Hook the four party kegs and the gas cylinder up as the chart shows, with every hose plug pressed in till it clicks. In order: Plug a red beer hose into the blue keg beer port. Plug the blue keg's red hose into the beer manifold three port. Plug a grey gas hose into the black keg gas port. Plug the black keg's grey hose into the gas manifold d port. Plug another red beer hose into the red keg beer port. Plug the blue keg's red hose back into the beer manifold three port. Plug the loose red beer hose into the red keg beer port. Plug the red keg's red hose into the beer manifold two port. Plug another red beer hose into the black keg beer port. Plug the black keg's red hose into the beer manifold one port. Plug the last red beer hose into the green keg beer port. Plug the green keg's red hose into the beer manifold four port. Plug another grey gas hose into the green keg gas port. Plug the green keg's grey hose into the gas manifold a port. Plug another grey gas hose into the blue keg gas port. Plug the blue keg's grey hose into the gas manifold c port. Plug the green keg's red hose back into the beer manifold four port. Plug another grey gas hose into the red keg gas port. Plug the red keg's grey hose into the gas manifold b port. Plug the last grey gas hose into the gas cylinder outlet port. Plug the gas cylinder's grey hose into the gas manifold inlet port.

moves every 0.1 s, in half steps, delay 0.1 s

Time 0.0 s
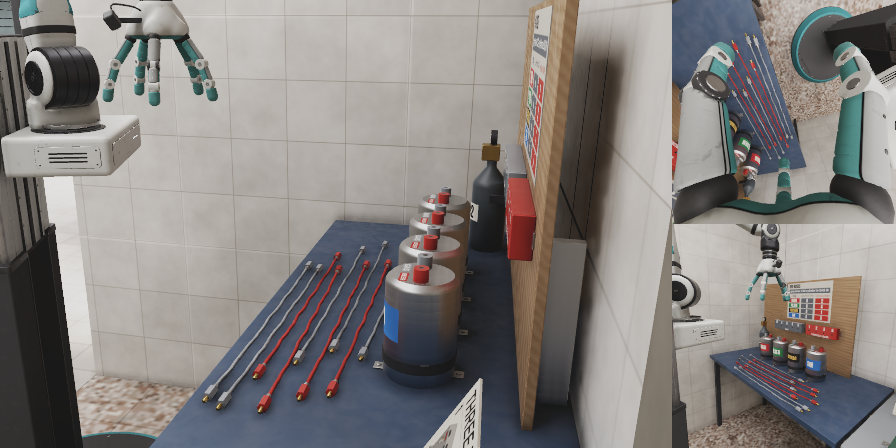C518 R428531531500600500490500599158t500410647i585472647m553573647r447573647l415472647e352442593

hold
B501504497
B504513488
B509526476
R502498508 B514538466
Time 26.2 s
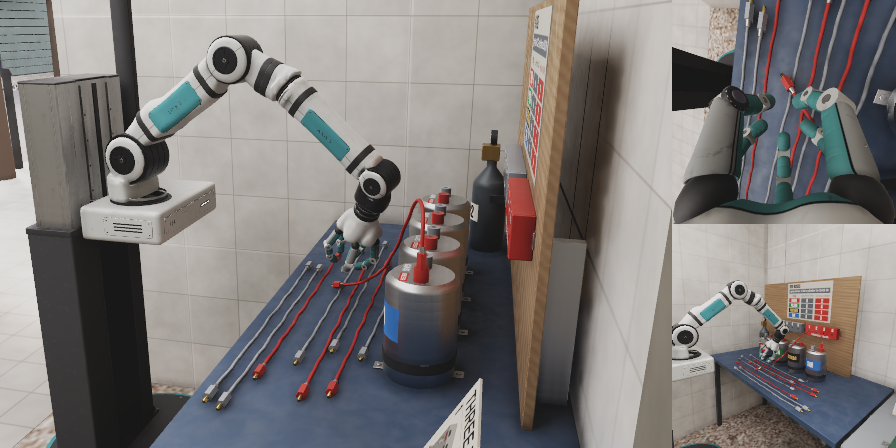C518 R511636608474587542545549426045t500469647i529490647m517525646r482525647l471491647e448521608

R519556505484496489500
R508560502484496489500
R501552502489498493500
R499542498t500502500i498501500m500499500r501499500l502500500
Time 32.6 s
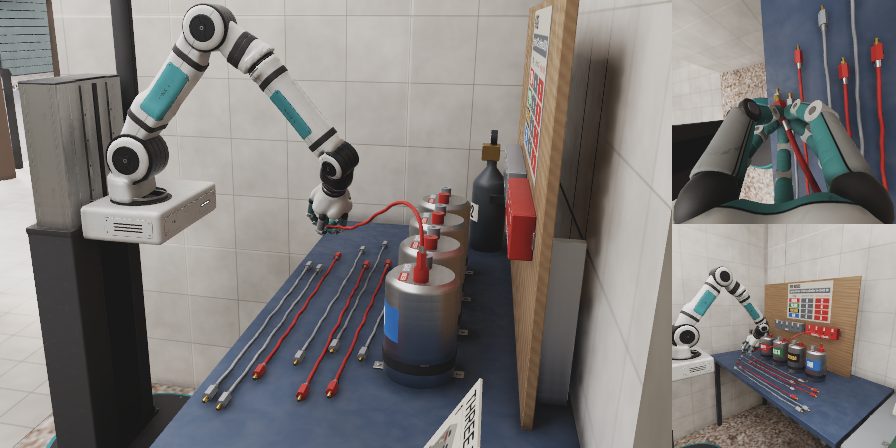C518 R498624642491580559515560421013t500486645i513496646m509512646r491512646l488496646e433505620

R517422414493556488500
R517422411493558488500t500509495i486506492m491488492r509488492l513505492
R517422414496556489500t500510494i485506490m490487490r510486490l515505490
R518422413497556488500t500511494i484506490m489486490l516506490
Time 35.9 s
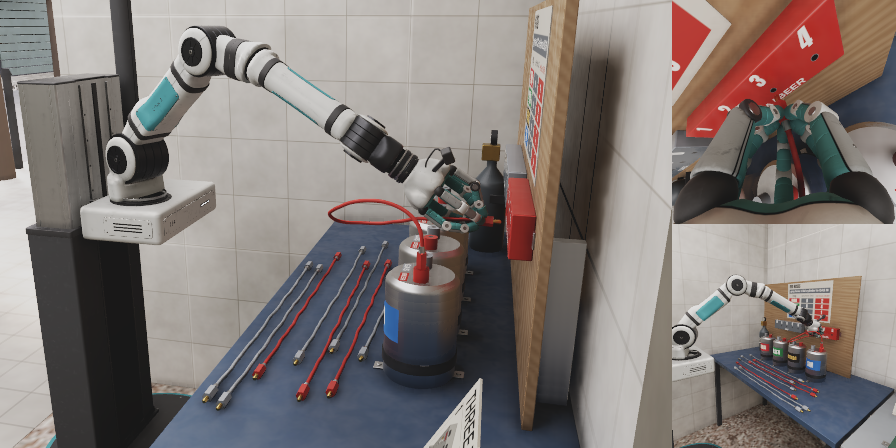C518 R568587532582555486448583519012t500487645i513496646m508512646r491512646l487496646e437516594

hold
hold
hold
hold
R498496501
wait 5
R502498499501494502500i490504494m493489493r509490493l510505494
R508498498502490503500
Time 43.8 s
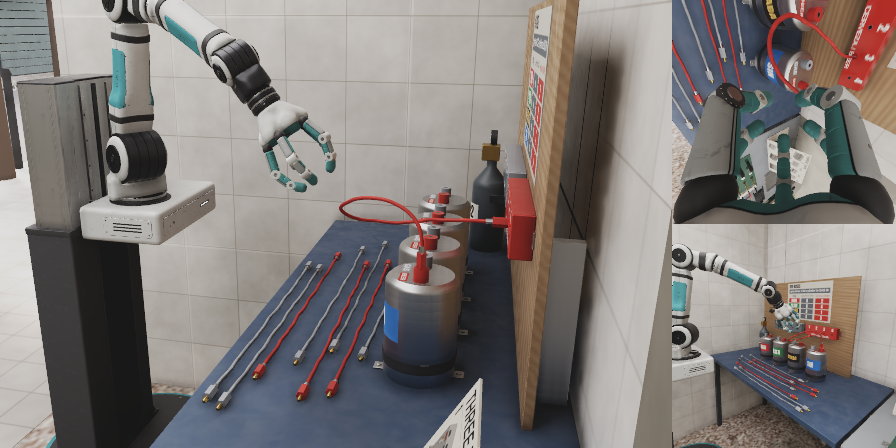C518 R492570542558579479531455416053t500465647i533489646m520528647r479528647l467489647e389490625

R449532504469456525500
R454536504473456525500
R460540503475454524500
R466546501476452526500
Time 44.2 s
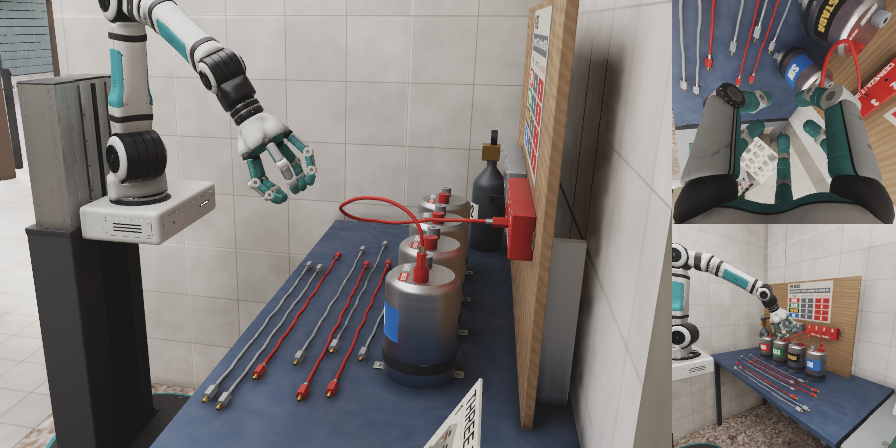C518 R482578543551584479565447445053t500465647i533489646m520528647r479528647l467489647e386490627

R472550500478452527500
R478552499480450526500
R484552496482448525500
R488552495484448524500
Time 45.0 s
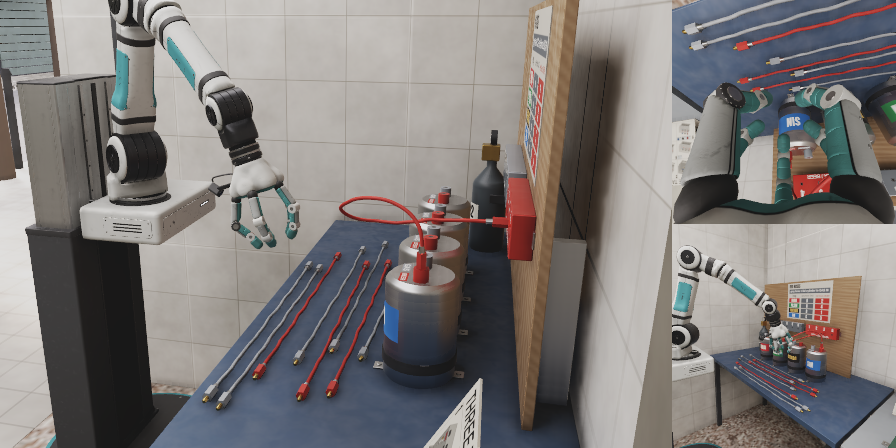C518 R474601543532594488593472525053t500465647i533489646m520528647r479528647l467489647e395491617

R500552496490446518500
R500552496491444517500
R501552495491444517500
R501552495493444516500
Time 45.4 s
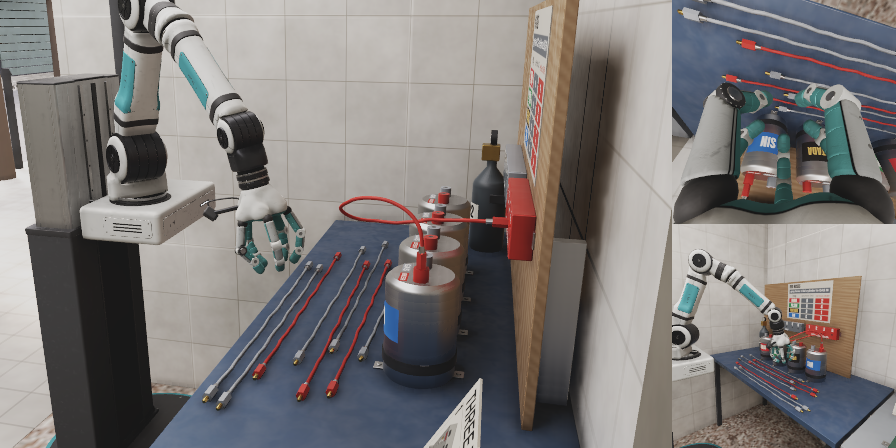C518 R474614541523597492576487563053t500465647i533489646m520528647r479528647l467489647e403494609

R502552496495444515500
R504552495495442515500
R506554494494442513500
R510554494495444512500
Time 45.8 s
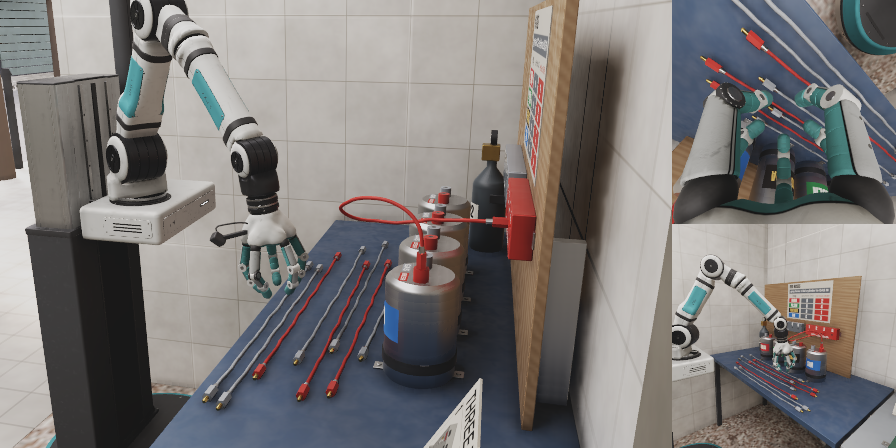C518 R475626540514599496542497591053t500465647i533489646m520528647r479528647l467489647e411499601

R517556493497444511500
R523556491499446510500
R530552492498452508500
R529540494498462504500
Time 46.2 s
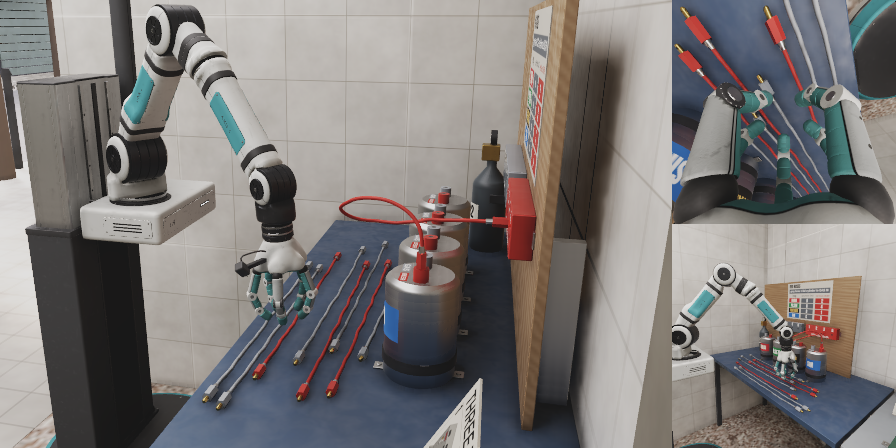C518 R479638539506600499502501600053t500465647i533489646m520528647r479528647l467489647e421506593

R521524497498476501500
R511510498498490501500
hold
hold
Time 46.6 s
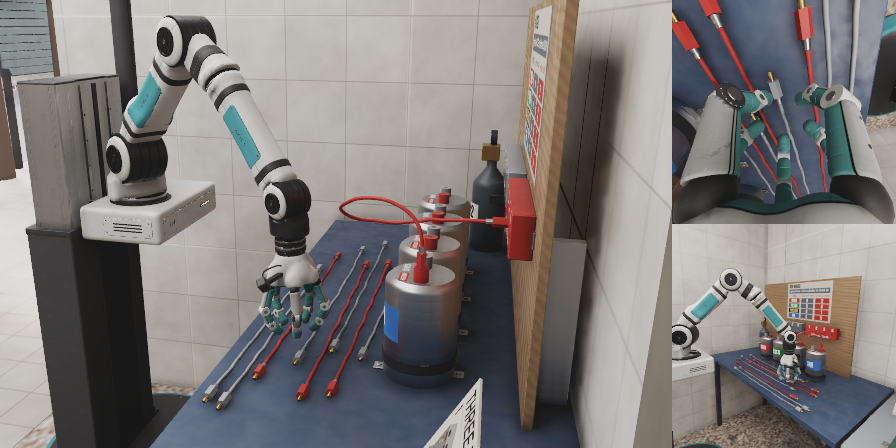C518 R484644538504600499486502599053t500465647i533489646m520528647r479528647l467489647e426511590

hold
R517520497
R531540493500502500500
R523552496500504500500
R509548499t500502500i499501500m499498500r502498500l502501500
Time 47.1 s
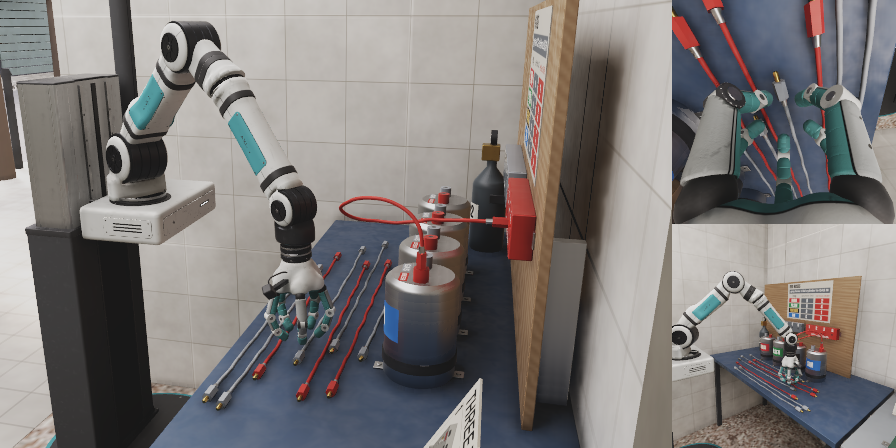C518 R487648537504600499487502599053t500465647i533489646m520528647r479528647l467489647e430515588

R501540502499502498500t500505500i496502500m497496500r504496500l505502500
R498530501t500505500m497496500l505502500
R498514501t500505500i495501500m497496500r503495500l505502500
R495508503t500505500i495501500m497496500r503495500l500499500
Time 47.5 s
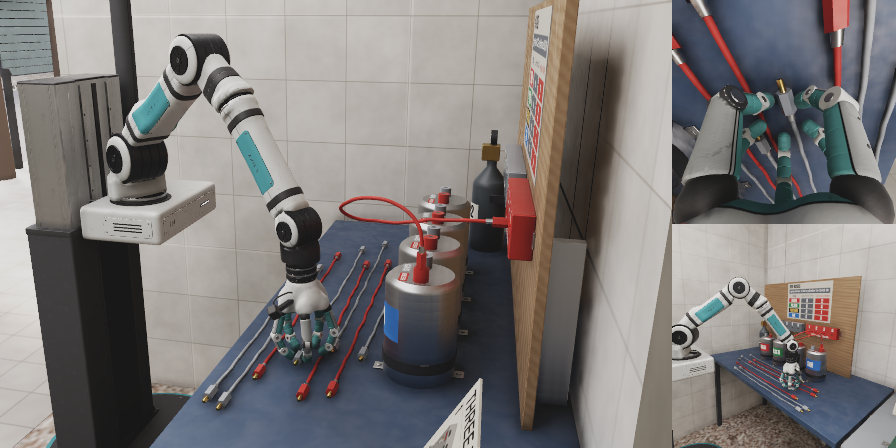C518 R489657537505600498489502599046t500469647i530491647m518525647r482525647l470491646e434520585

Rt500505500i495501500m497496500r503495500
Rt500505500i495502500m497495500r504495500
Rt500505500i500500499m497495500r504495500l499499501
Rt500506500i501499500m496495500r504495500l498499501
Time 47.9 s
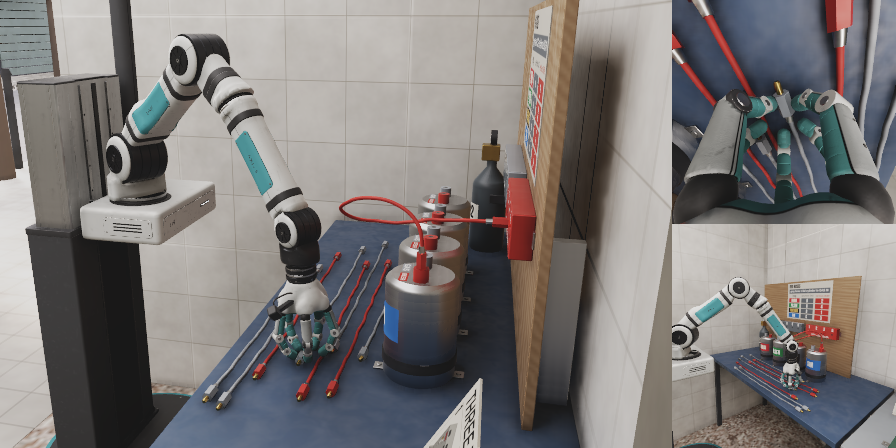C518 R489657537506600498489503599035t500474647i526492647m515521647r486520647l470491646e434520585

Rt500506500m496495500r504495500
Rt500506499i500499500m496495499r504495499
Rt500507499m496494499r504495499
Rt500508499m499498499r504495500
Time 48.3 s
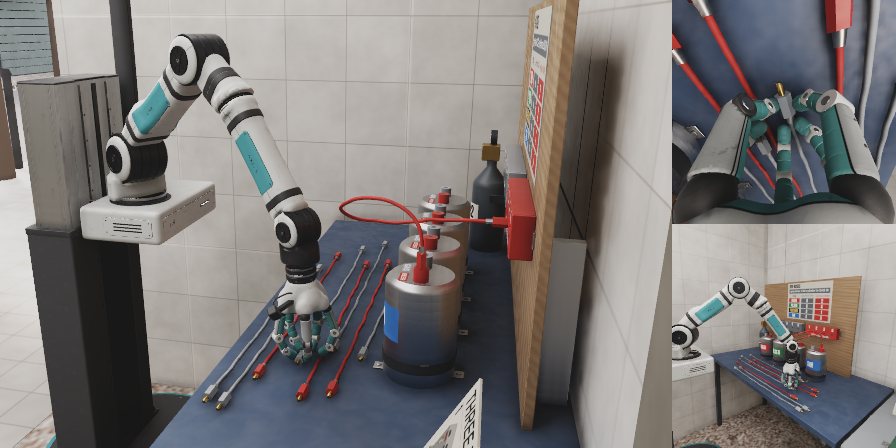C518 R489657537506600498489503599024t500478648i527492647m512517648r490514647l470491646e434520585

Rr504495499
Rt500509498r504494499
Rt500510498r505493499
Rr505494499
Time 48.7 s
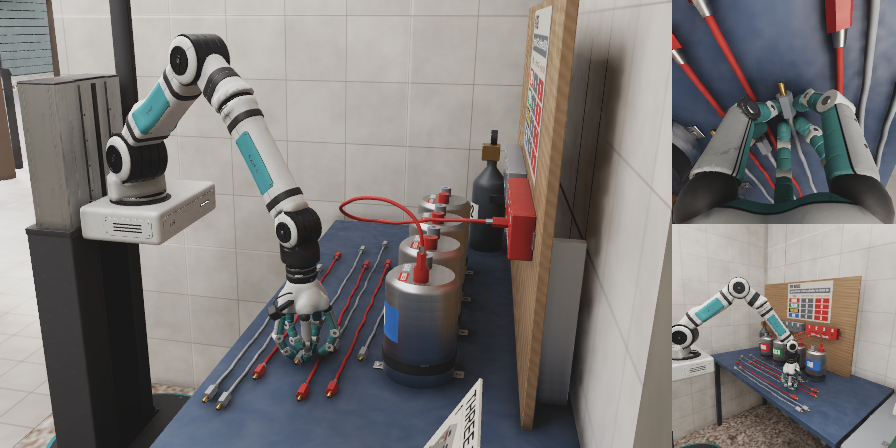C518 R489657536505600498488503599020t500481649i528493647m512517648r492511648l470491646e434520585

Rt500510498r505494501
Rt500511497r501499498
Rt500512497
Rt500512497
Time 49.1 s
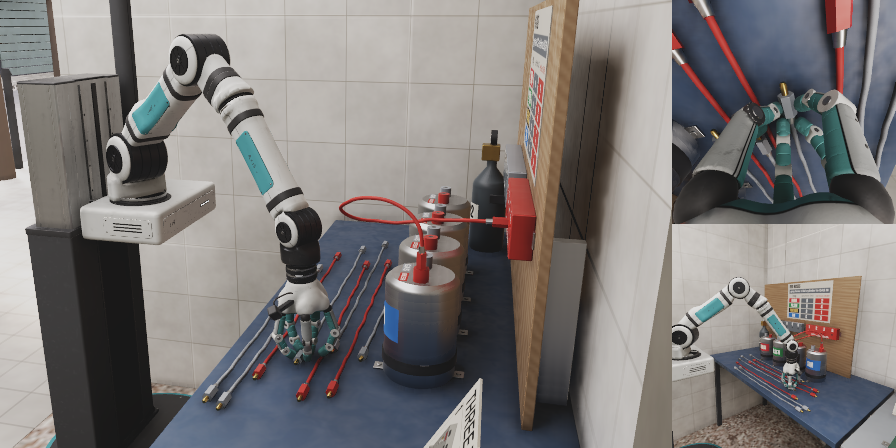C518 R489657536505600498488503599014t500485650i529494647m513518648r494506650l470491646e434520585

Rt500513497r500502499
Rt500514497r501500500
R494506506t500515492i489499497m492488494r506493496l508501498
R494500506i488500496r507492495l509502497
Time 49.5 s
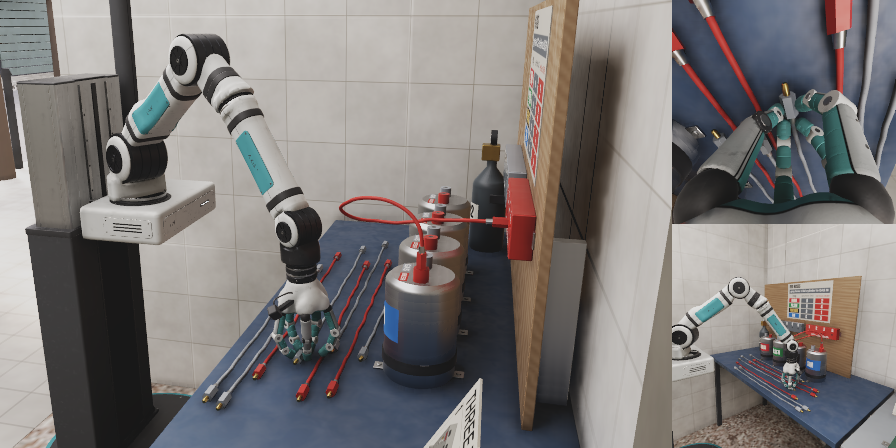C518 R489657536505600498489503599013t500488652i529495647m513520649r495507646l469491646e434520585

R496486505t500514491m491487493r506492496
R497466502i488499496m492486493l505502498
R497444502t500516492i487499496m492485493r505494497l504501499
R498434501i487499495
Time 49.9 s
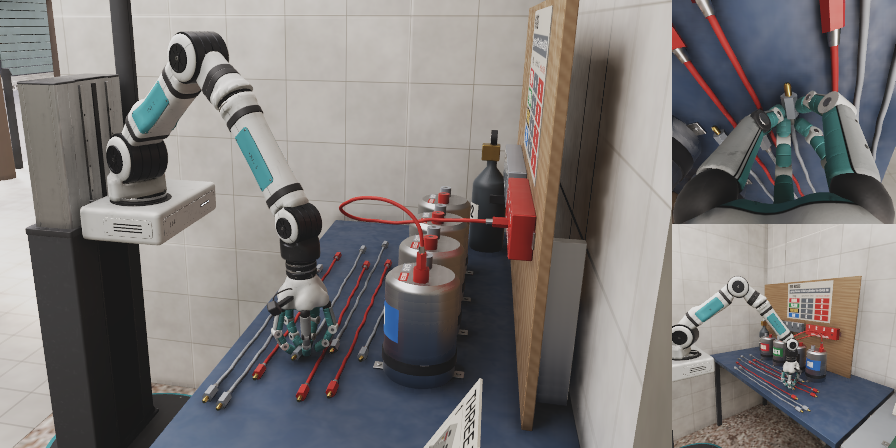C518 R489654537505600498489502599007t500490650i528496646m511519648r498501645l478493643e432518586

R500450500t500516491i486500495m491486492r506494495l503501499
R500472500t500517491i485500494m490485491r507492495l503501499
R498488501t500518490i484501493m490484490r508491494l504502498
Rt500519489i483501493m489483489r509490493l504502498
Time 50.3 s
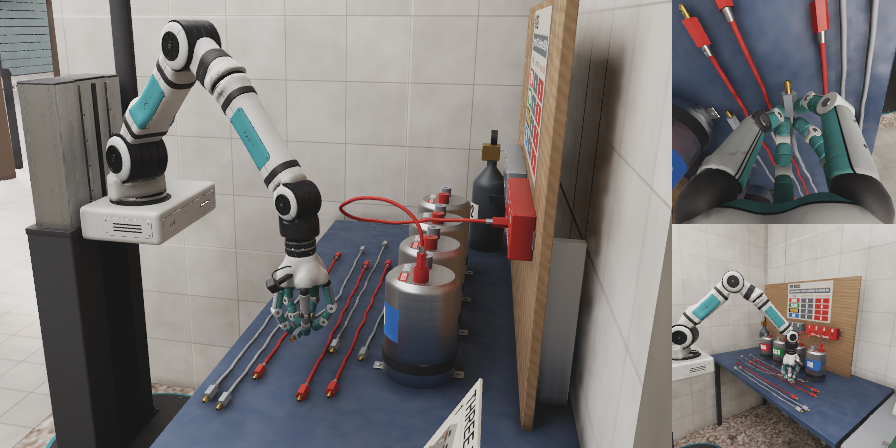C518 R489644537505600498489502599005t500490650i527496646m511517648r498500645l481494643e429513589

hold
hold
Rr509491493
R498510501
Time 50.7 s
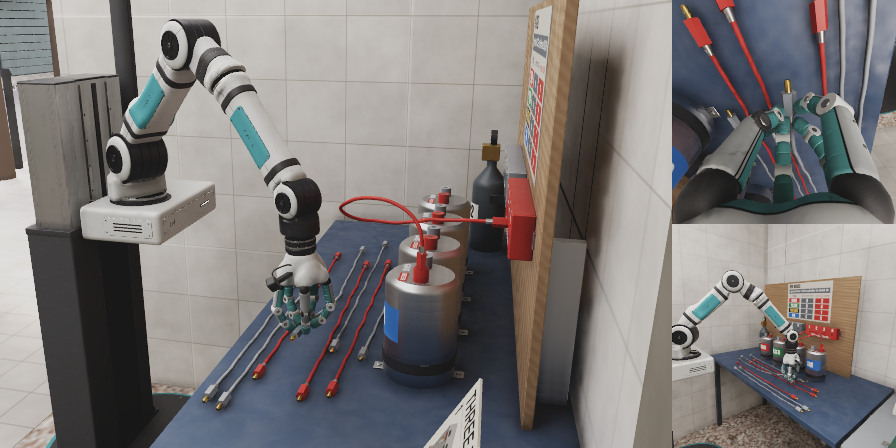C518 R488643537505600499489502599005t500490650i526497646m511516648r499499646l484495641e429513589

R498530501r509491493
R500544500
R500548500
R498544501t500517491i486501494m491487492r506495495l500499500
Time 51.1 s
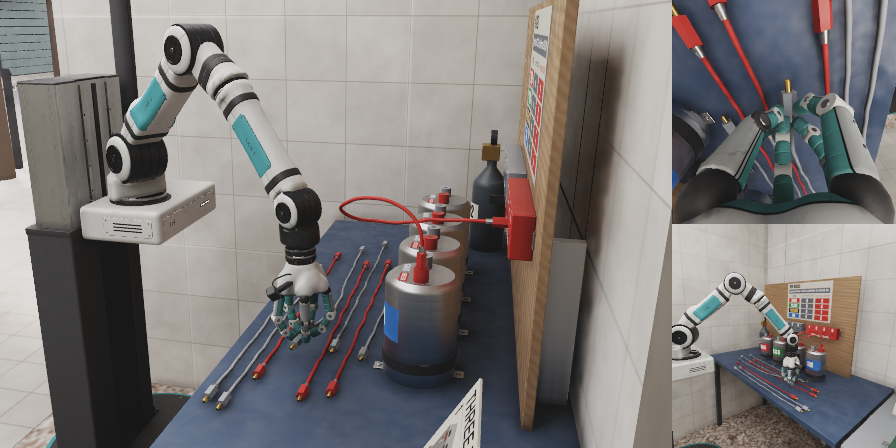C518 R489649537504600499489502599005t500489651i526497646m510515647r499498646l484495641e431516587

R498534501t500499497i495498497m499497496r496509500l493498502
R497520499t500483498i504495500m507509499r485524502l486495505
Rt500479498i508494501m510514500r482528502l484495505
Rt500478498i509493501m511515501r483528501
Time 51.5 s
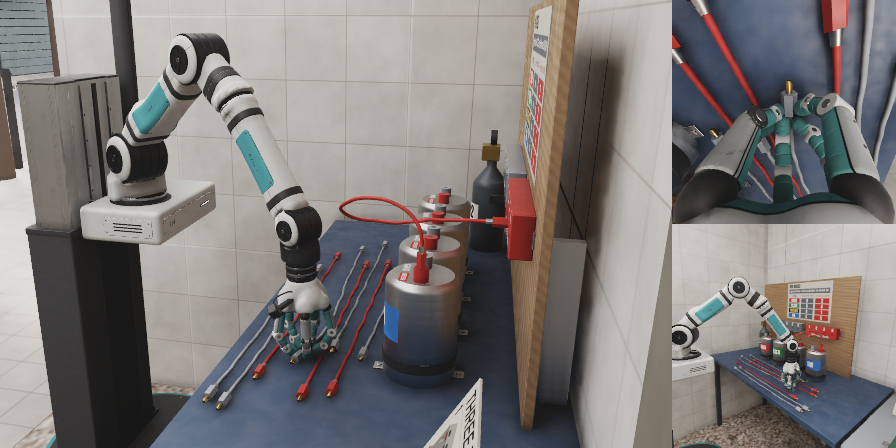C518 R489657537505600499489502599009t500486649i526497645m511515646r496503645l479493643e434520585

R498500501t500486497i507494501m506509501r490516500
Rt500495498i502497500m502503500r496507499
Rr499501500
Rt500502500l497499500
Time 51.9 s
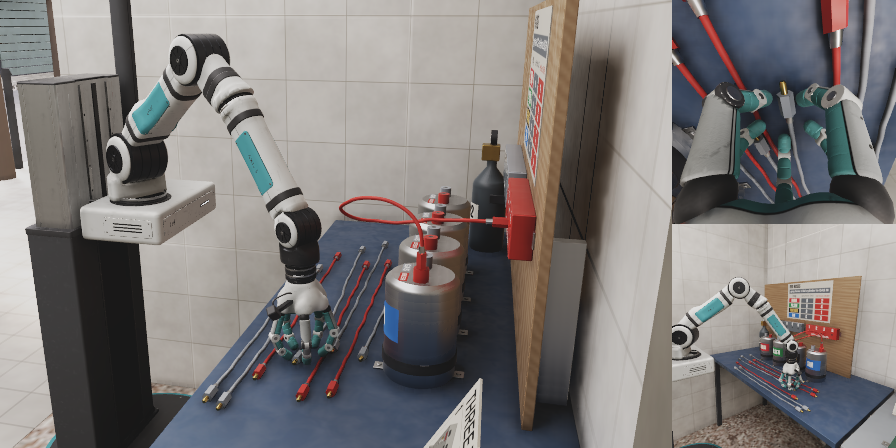C518 R488657537505600499489502599055t500464646i534489647m521529647r480529646l469490646e434520585

hold
R498492501l497499501
R498480501
R498462501l500500501
R498446501l501501500
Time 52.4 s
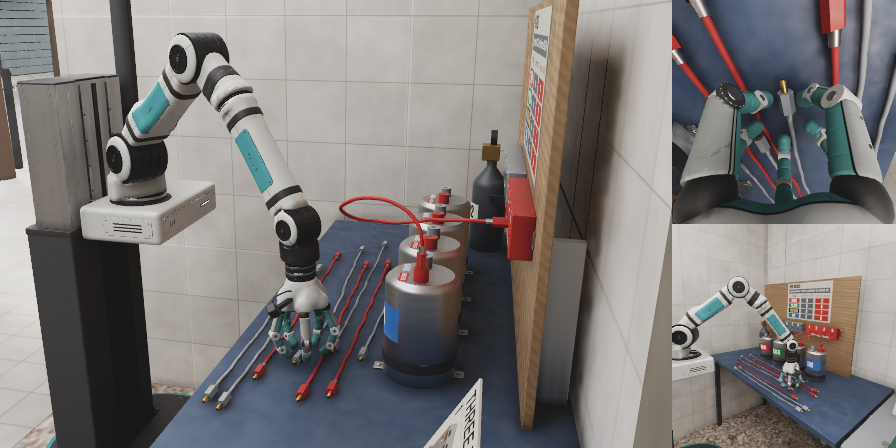C518 R488655537505600499489502599053t500466646i534489647m520528647r480528646l465489647e433519585

R500444500
R500454500
R500470500
hold
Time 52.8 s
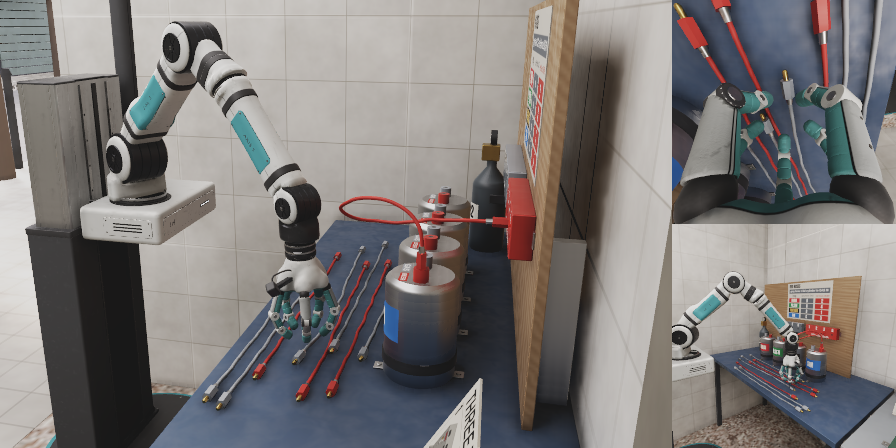C518 R488645537505600498489502599053t500466646i534489647m520528647r480528646l466489647e429514589

hold
R498498501
hold
hold
hold
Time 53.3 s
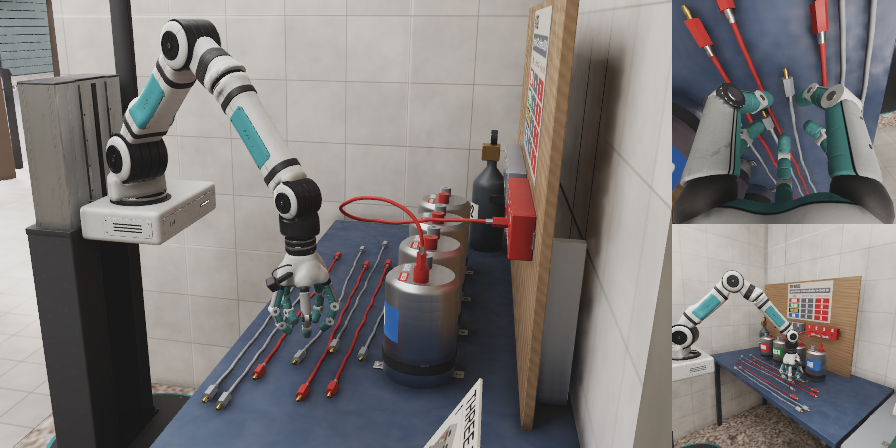C518 R489643537505600499489502599053t500466646i534489647m520528647r480528646l466489647e429513589

hold
R497526502500510500500
R496552505500520500500
R498556504500518500500
R498546501500514500500i499500500m499499500r500499500l503500499
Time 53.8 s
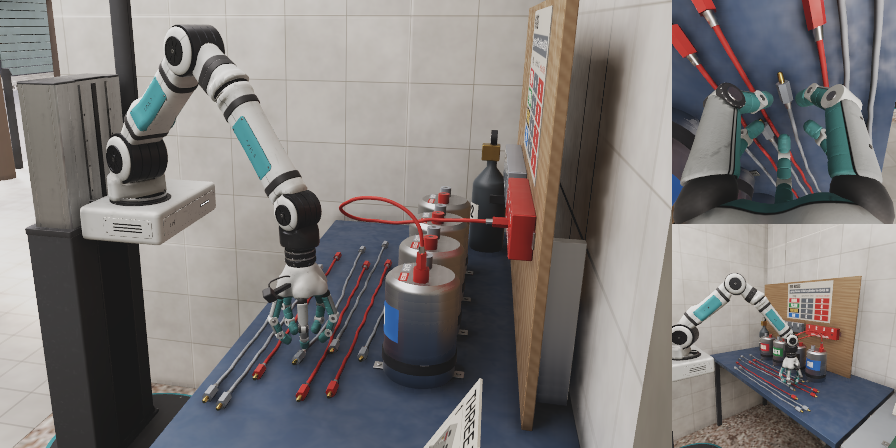C518 R488651537504600498498502600053t500466646i534489647m520528647r480528646l466489647e431516588

R498534501t500504500i495501500m497496500r502496500l506501499
R498524501499502498500l505501500
R498510501i495502500m497496500r503497500l504502500
R498502501t500504500i495502500m497496500r503497500l504502500
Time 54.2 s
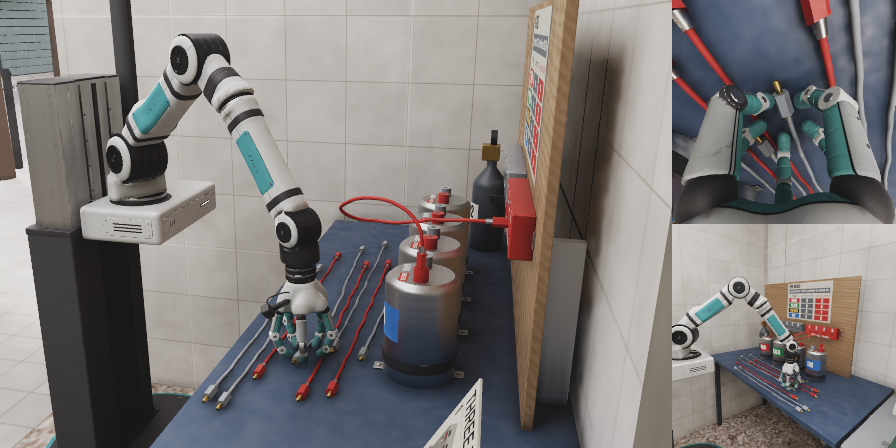C518 R488658537504600498502502600046t500469646i530490646m518525646r481525646l471490646e434520585

Ri496502500m498496500r503497500l505502500
Rt500504500i495502500m498496500r503496500
Rt500504500i500499500m497496500r502496500l505501500
Rt500504500i501499500m497496500r503496500l505501500
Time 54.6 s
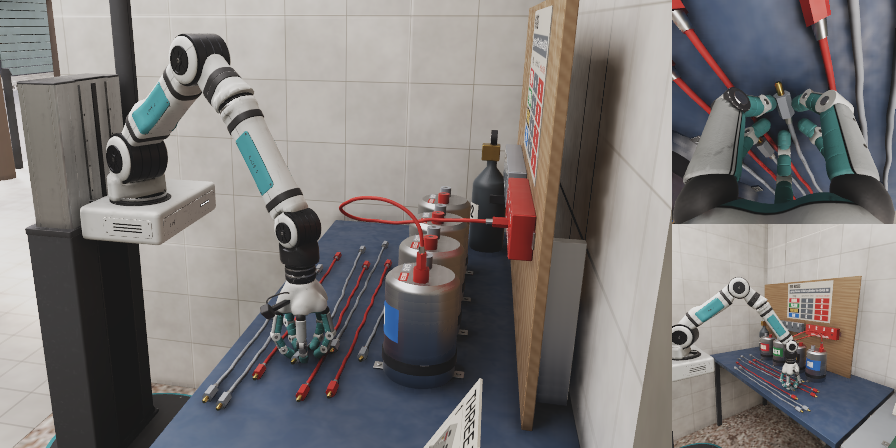C518 R488658537504600498502502600038t500472646i526492647m515521646r485521646l475492647e434520585

Rt500505500m497496500r503496500l505501500
Rt500505500m497496500r503496500l505502500
Rt500506500m497496500r503496500l505502500
Rt500506499m497496500r503496500l505502500
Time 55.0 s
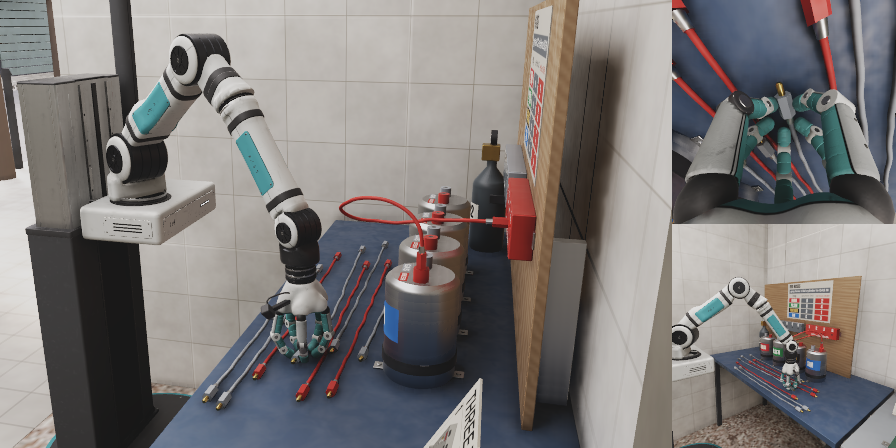C518 R488658537505600498502502600028t500475647i527492646m512517647r488517647l481494647e434520585

Rt500507499m497496500r503496500l505502500
Rt500508499m500499500r503495500l505502500
Rm500500499r504495499l505502500
Rt500508499r505495499l506502500
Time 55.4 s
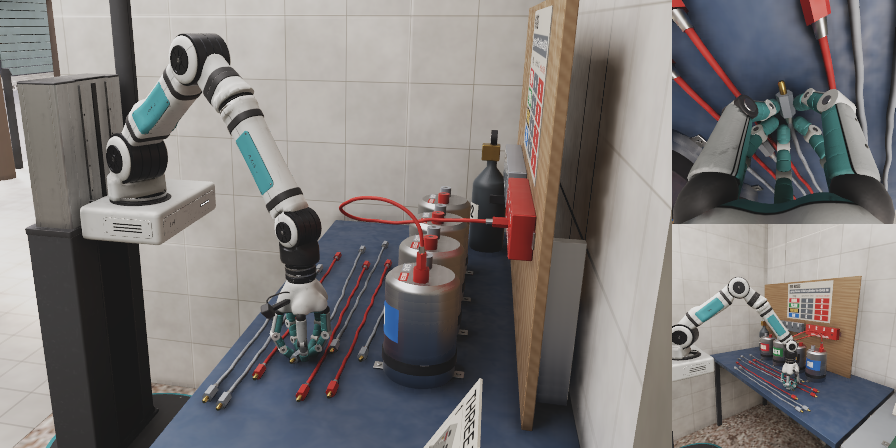C518 R488657537505600498502502600022t500479648i529493647m512516648r489513648l486496647e434520585

Rt500509498r505495499l506502499
R497502502t500509498r504495499l506502500
Rt500510498r504494499l507502502
Rt500510498r505493500l507503501
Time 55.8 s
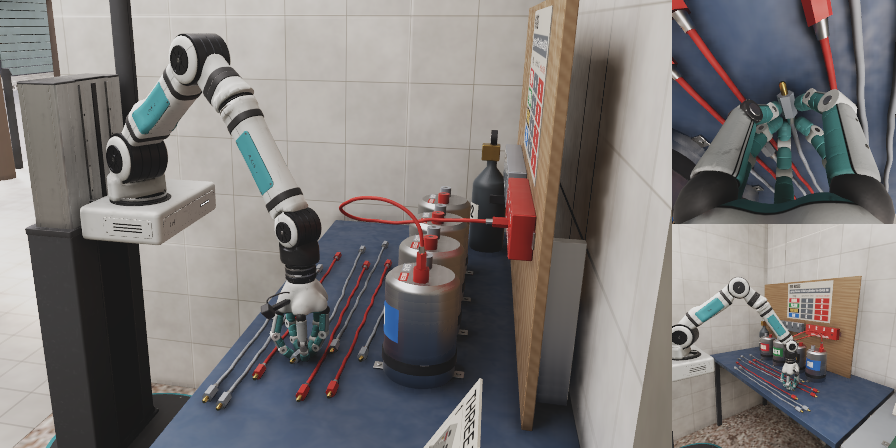C518 R488657537505600498502502600018t500483649i529493647m513518647r493510648l492497648e434520585

Rt500511497r505492500l508503498
R497504502t500511497m498498499r505491499
R497502502t500512497r503494499l506503497
R497498502t500513497r501496497
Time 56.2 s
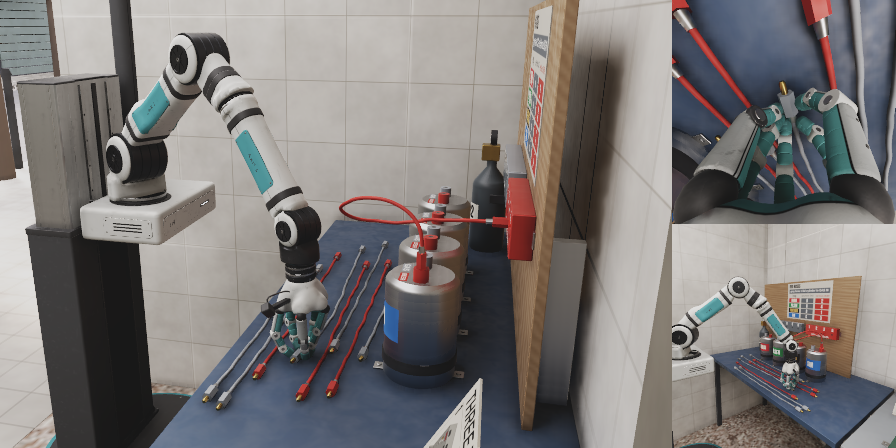C518 R489657537505600498502502600015t500486650i530493647m515518648r496508651l494497650e434520585

R497482502t500514496i496498499m496497498r503494497l504503498
R497464502t500516492i487501496m490489494r509484492l514505493
R498444501t500521487i479504492m485482489r515476486l523507487
R498436501t500524484i475505488m482478485r518471480l529508481
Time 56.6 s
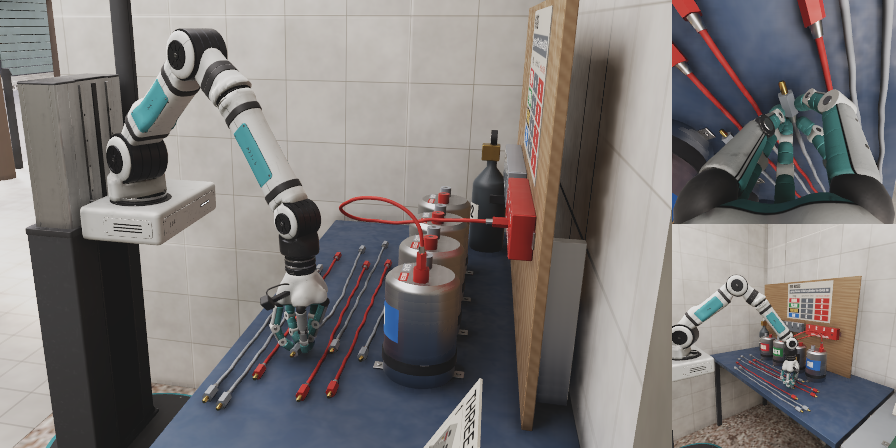C518 R488652537505600498502502600013t500490651i529494647m515518648r497510652l495499650e432518586

R498450501r517471480
R498472501l525508483
hold
hold
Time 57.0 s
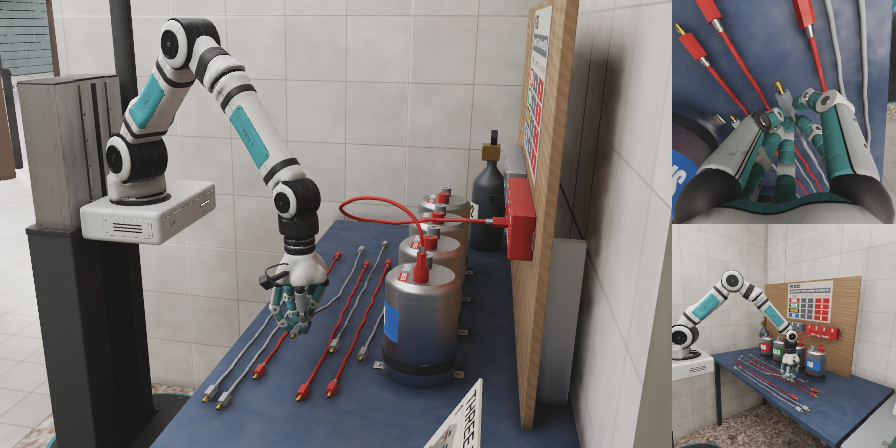C518 R488643537505600498502502600011t500490650i527492647m515516648r499509650l498499648e428513590

hold
hold
R499478514499506494500t500530479i469509481m477474477r520465471l533511474
R500458532497512488500t500532477i466510479m476472474r522462467l535512470
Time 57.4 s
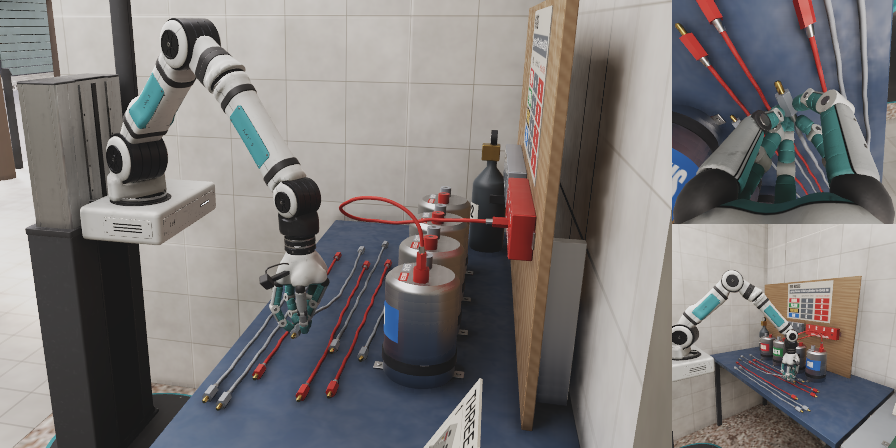C518 R488643538505600498503502600011t500490650i527492647m515516648r499509650l499499648e428513590

R500436551496518481500m475472474r522462467
R499420566495524475500t500530480i469510482m477474478r519465472l532511475
R499410573494526471500t500526484i475508487m480479484r515470479l525509482
R501406576494526466500
